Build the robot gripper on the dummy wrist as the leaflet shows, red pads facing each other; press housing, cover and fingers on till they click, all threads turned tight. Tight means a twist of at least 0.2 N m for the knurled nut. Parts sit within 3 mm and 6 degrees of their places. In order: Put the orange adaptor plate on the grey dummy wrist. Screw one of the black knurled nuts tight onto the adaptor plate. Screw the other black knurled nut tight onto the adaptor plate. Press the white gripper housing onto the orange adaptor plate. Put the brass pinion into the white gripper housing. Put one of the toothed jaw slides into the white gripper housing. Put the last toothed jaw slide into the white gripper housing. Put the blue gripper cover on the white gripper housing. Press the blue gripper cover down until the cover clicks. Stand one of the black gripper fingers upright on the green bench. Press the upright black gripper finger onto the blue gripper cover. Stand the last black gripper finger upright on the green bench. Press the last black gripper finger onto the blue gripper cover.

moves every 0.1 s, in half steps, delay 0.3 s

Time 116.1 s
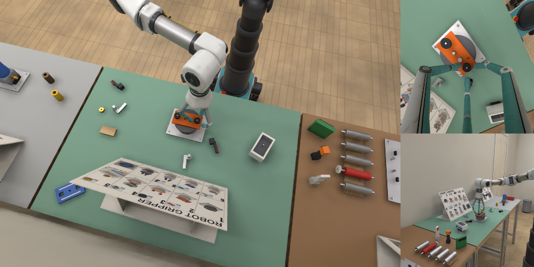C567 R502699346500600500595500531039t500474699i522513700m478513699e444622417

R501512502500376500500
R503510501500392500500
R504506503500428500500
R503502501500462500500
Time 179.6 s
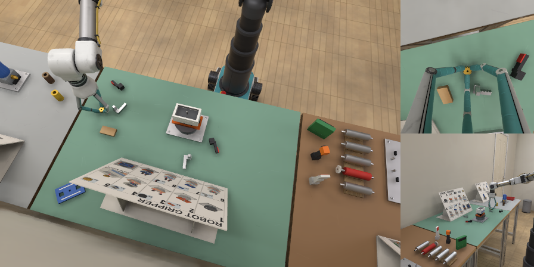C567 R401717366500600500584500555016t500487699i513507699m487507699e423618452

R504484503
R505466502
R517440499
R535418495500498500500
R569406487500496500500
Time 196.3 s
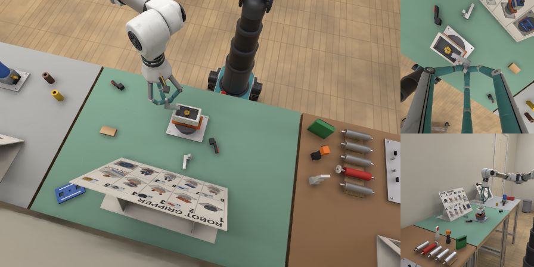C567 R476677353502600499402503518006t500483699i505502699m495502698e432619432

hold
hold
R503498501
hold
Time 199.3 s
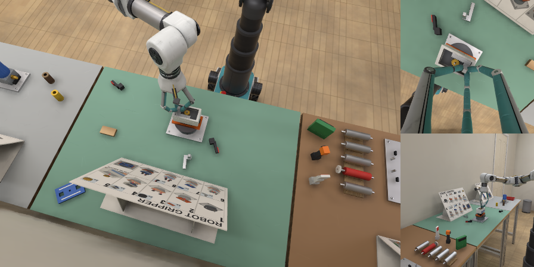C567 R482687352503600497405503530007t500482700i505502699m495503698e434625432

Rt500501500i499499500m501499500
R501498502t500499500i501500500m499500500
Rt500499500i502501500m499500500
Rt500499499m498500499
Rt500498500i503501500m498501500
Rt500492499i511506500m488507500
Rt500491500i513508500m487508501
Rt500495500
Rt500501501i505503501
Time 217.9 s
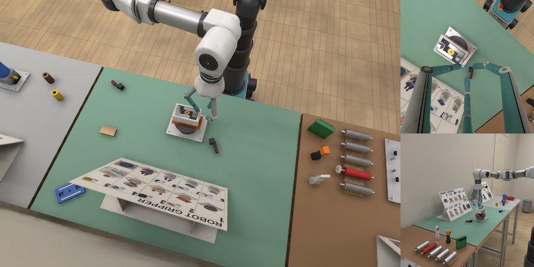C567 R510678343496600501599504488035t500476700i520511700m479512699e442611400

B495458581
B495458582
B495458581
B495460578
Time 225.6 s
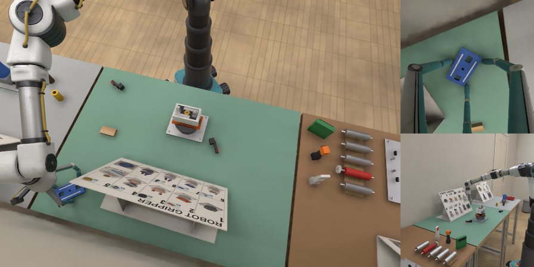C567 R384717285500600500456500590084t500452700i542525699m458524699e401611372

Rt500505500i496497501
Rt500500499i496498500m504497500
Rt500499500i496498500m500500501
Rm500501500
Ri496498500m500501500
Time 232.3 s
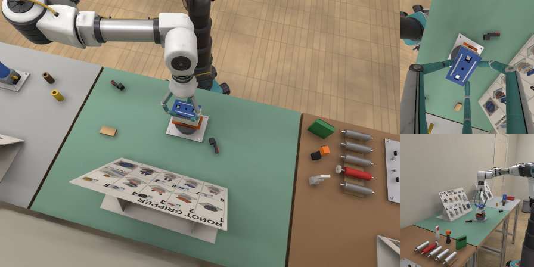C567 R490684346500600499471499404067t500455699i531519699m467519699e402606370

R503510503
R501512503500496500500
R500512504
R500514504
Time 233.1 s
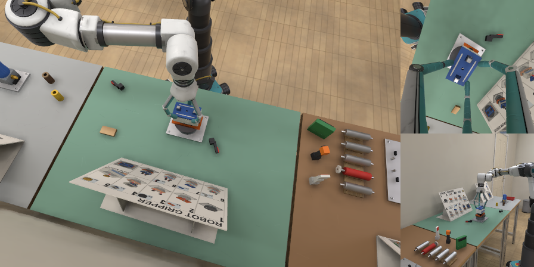C567 R491688346500600499474499403067t500455699i531519699m467519699e402607370

hold
hold
hold
hold
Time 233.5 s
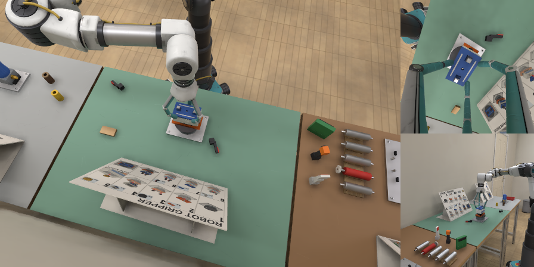C567 R491687346500600499474499403067t500455699i531519699m467519699e403607370

Rt500510499i497493499m503493499
Rt500503500i499498500m501498500
Rt500499500i501500500m499500500
Rt500499500i502501500m498501500
Rt500498500
Rt500498500i503501500m497501500
Rt500495500i507503500m493503500
Rt500497500i509504500m493503500
R501496503t500499500
Rt500503500i503501500
hold
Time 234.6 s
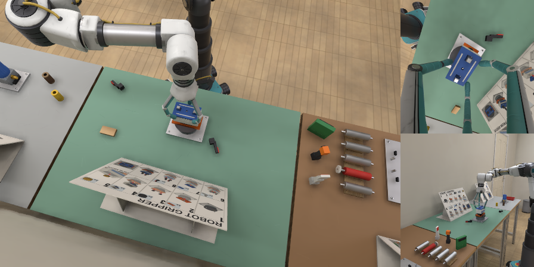C567 R491688346500600499475499403079t500450699i537522699m462522699e402607370

hold
R501494503
R501492503
R501490503
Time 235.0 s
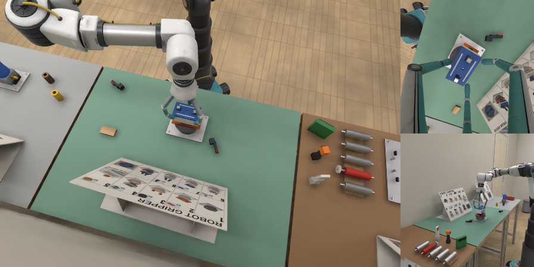C567 R491687346500600499475499403083t500452699i541524699m459524699e402607370

R500486504
R500482504
R500484504
R501486503
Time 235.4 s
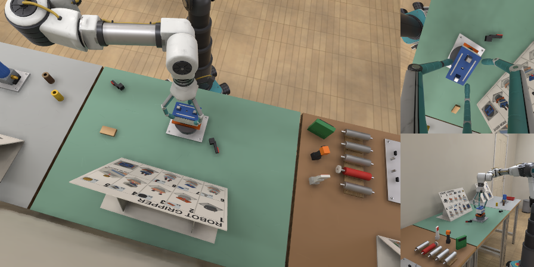C567 R491686346500600499475499403083t500452699i541524699m459524699e402607370

hold
hold
hold
Rm501500500
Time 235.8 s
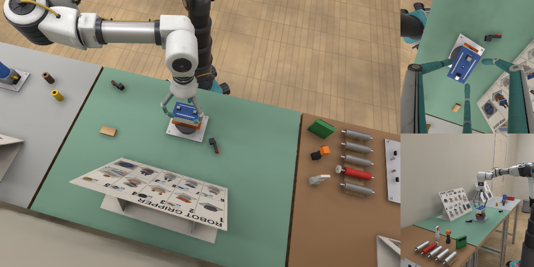C567 R491684346500600499474499403083t500452699i541524699m459524699e402606370

Rt500506500i495497500m505497500
R502498505t500512500i490494500m510494500
R501498507t500512500i490494500m510494500
R503498510t500512500i490494500m510494500
R503498510502500501500t500503500i497498500m504498500
Rt500507498i491495498m509495498
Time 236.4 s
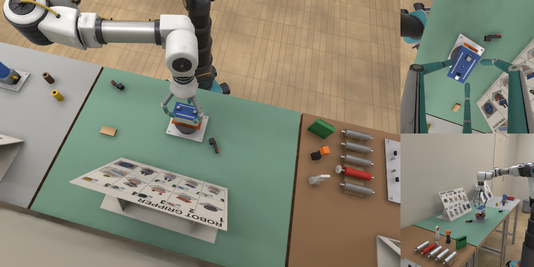C567 R491684346500600499475499403067t500461699i535520699m466520699e402607370

R501498507t500502500i497498500m502499500
R502498505t500503500i497498500m503498500
Rt500506500i494496499m507496499
Rt500500501i501501501m499500501
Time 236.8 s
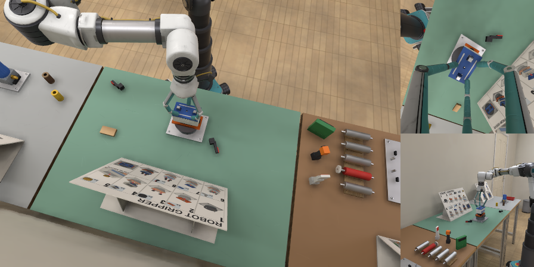C567 R491684347500600500475500403046t500470698i526515698m475515698e403607370

hold
Rt500496501
hold
hold
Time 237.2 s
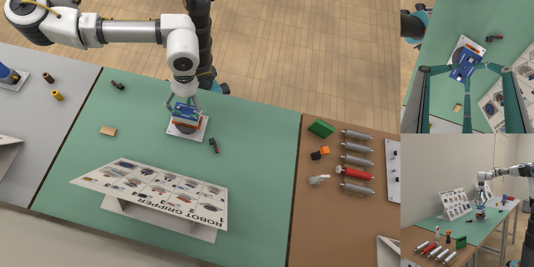C567 R491684347500600500475500403041t500473699i523513699m478513699e403607370

hold
R501502503
R501512503
R501520503
R501520503
R500524504m500501500
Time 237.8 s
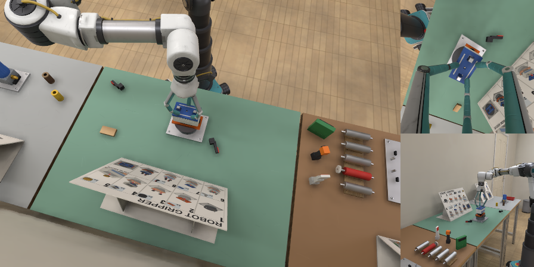C567 R491685347500600500475500403047t500470700i526515700m474514700e403607370

R501526503
R499528502
R499528502i501499501
Ri500499500
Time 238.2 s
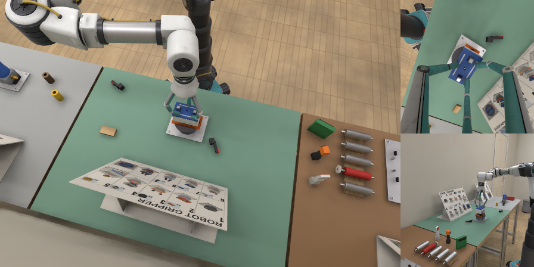C567 R491686347500600499475499403047t500470699i526516699m474515699e403607370

R499530502t500504499i494496499m506497499
Rt500509499i489493498m511494498
R499530504t500511498i486491497m514492497
R499530504
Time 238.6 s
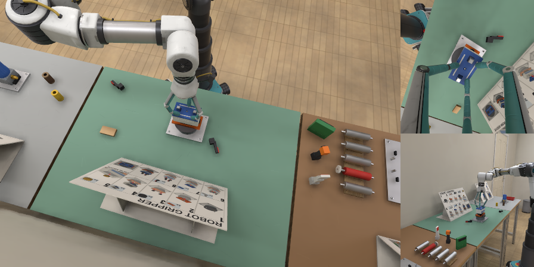C567 R491686347500600499475499403047t500470699i526516699m474515698e403607370

R498530499
R498528495499502502500t500504501i502500501m499500501
Rt500502502i505502502m495502502
Rt500500503i507503503m493504503
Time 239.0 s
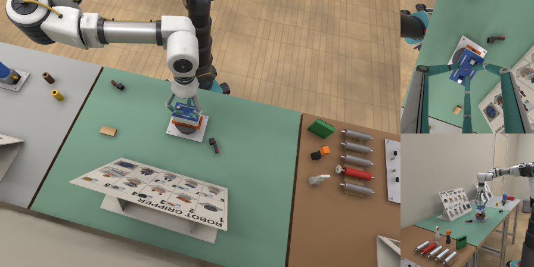C567 R491687348501600501475501403025t500475696i513508696m487508695e403608370

Rt500499502i508504503m492504503
Ri509505503m491505503
Rt500498502i509505503
R501500496500500500500i509506503m491506503
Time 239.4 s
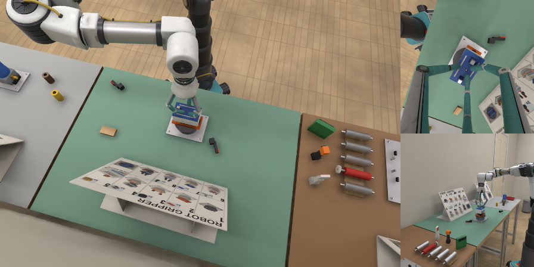C567 R491686348501600502475502403026t500475697i514508696m486508696e403608370

R501492498497500501500t500498502i509506503
R499482497m492505503
R497470501495502502500t500499501i505503502
R499460504t500498501i504502501m496502501
R500460504
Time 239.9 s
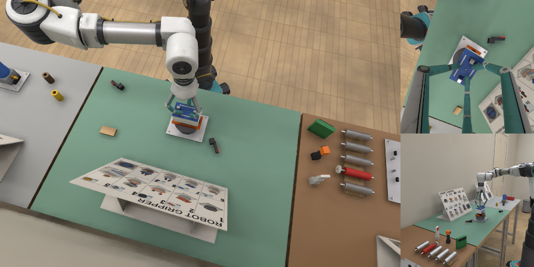C567 R491686347501600502475502403037t500472699i520512698m480511698e402607370

R502466505
hold
hold
hold
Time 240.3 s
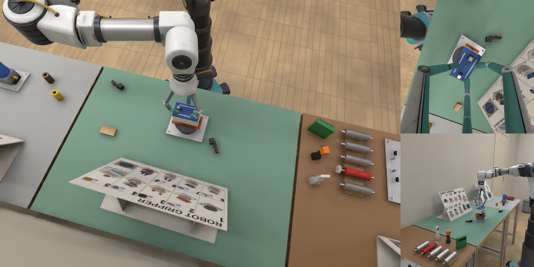C567 R491681347500600500474500403046t500470700i525515699m475514699e402606370

hold
hold
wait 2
R504486500502494501500t500506500i496497500m504498500
R509474495504486501500t500510500i491495500m509495500
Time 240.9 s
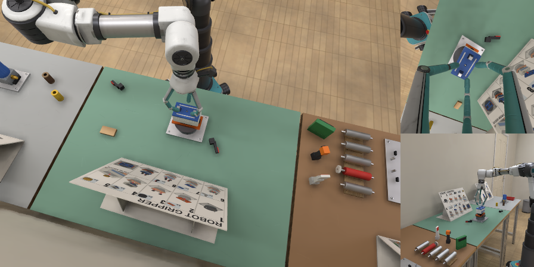C567 R491679347500600500474500403046t500470700i525515699m475514699e402605370

R519468486508468501500t500509497i489494497m511494497
R531472478514450502500t500501500i499500500m501500500
R544484466522428498500t500501501i499500501m501500501
R552496456527412496500t500510498i488493497m512493497
R558508452531400493500t500501500i500500501m500500501e587512449
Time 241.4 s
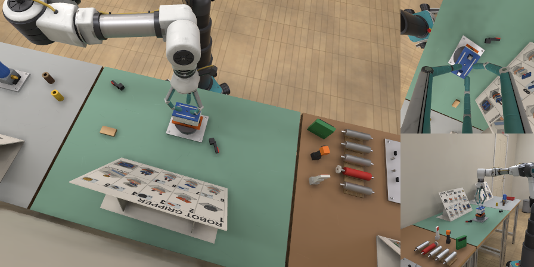C567 R492675346499600503484503401025t500480698i516509698m484509698e406605367

R561518449533396487500t500499501i502501501m498501501e597520451
R563528450535394484500t500495502e605524454
R563538450535394477500e609532460
R563548450536396474500e615536466
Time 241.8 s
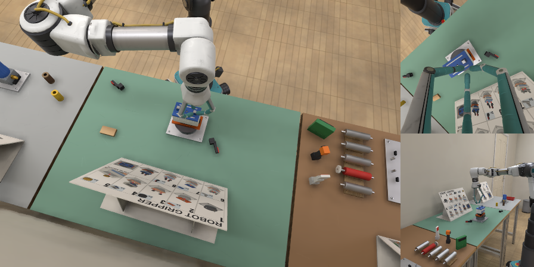C567 R501675340497598518533518407018t500483698i513508698m487508698e420607359

R561558449537398467500e627538469
R561570449536400465500
R560582453537404461500
R554592457533416461500
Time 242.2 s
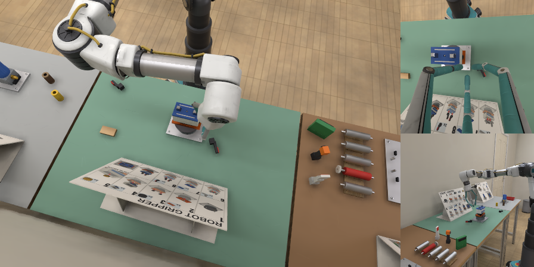C567 R511682332493593535581526447026t500481700i517510700m483510700e439613352

R545598462529428464500
R532596474520448471500
R520586487512464481500
R509566493
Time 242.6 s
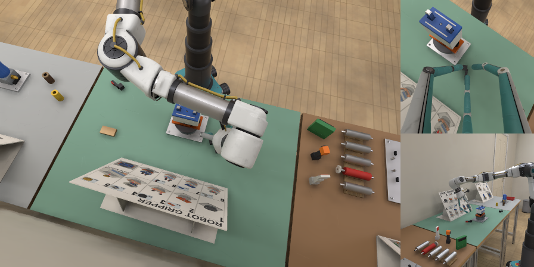C567 R520695325490586551599512500026t500481700i517510700m483510700e464621351

R503546499500490496500
R499526502
hold
hold
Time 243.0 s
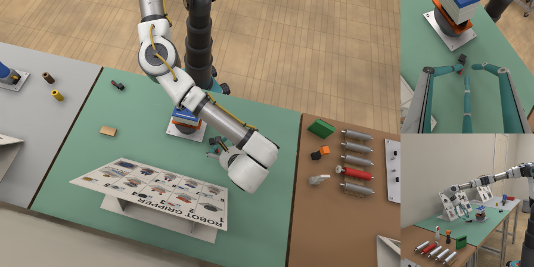C567 R524708322488582556598501520026t500481700i517510700m483510700e479626354

hold
hold
Rt500488500i487492499m513493499
hold
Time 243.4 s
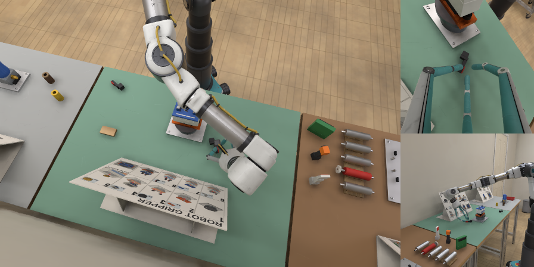C567 R524711322488583555598500521026t500481700i517510700m483510700e480626354

Ri488493498m512493498
hold
hold
R500496504
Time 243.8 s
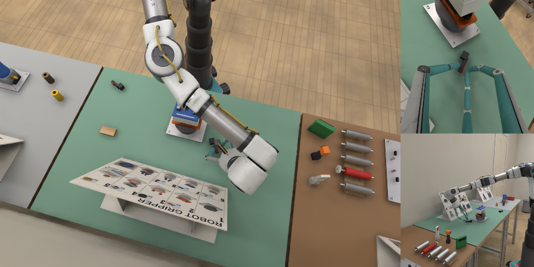C567 R524711322488583555598500521016t500469700i505502699m495503699e480626354

Ri498500499
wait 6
R500498506
R500502506
R500506506
R498508506
R498510506500502500500
R497512507
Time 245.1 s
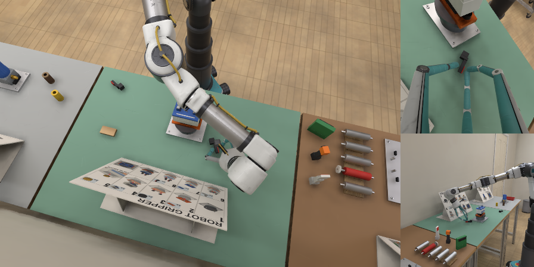C567 R524712322488583555598500521016t500469700i505502698m495502698e480627355

R498512506
R498512506
R498512506
R498512506
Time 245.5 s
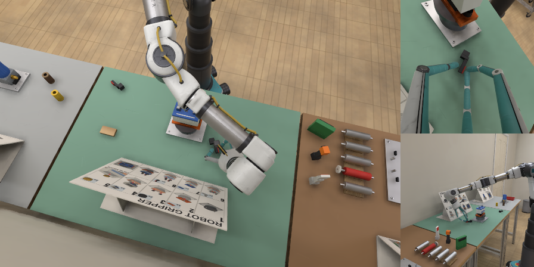C567 R523714322488583555598500521016t500469700i505502698m495502698e480628355

R499510504
R500510504
R502508505
hold
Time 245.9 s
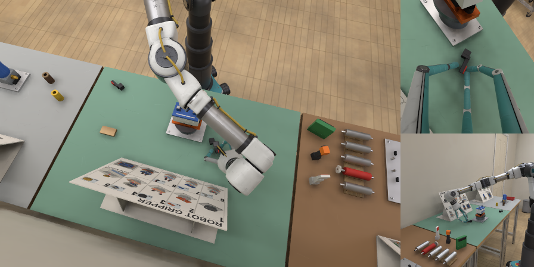C567 R523717322488582555598500520016t500469700i505502698m495502698e482629356

R500496506m502500500
Rt500501500m503499500
Rm504499500
hold
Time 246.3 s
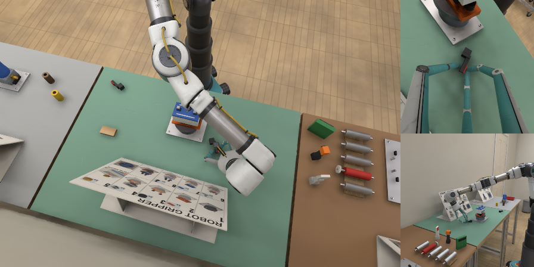C567 R523717322488583555598500521016t500468699i506502698m496502698e484629356

Rm502500499
R499496504m501500499
Rt500513500
Rt500517498
Rt500518497
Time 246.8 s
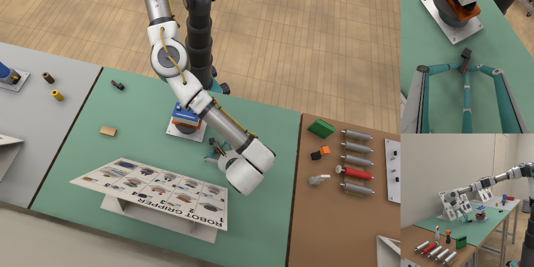C567 R523717322488583555598500521015t500469699i506502698m496502698e483629356

Rt500520494
Rt500522492m502497499
Rt500521492i494494498m503492498
Rt500521491i491487496m504486496
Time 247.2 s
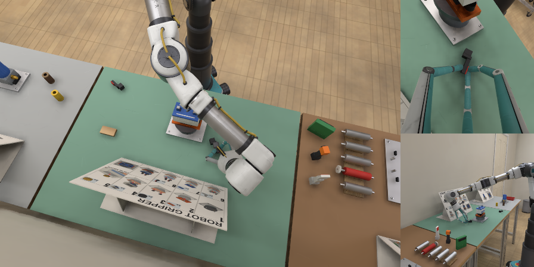C567 R523717322488583555598500521008t500484698i506505699m496505699e483629356

Rt500521492i489482495m505480495
Ri490478493m508478494
Ri489476491m510477492
hold
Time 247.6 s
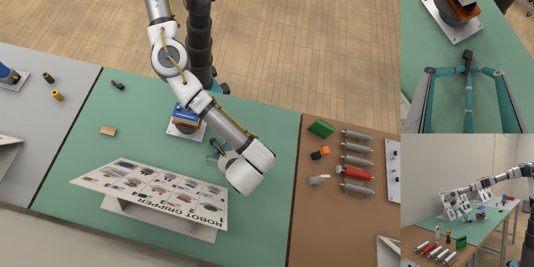C567 R523717322488583555598500521008t500488697i506508700m496508699e483629356

hold
hold
hold
R500488506
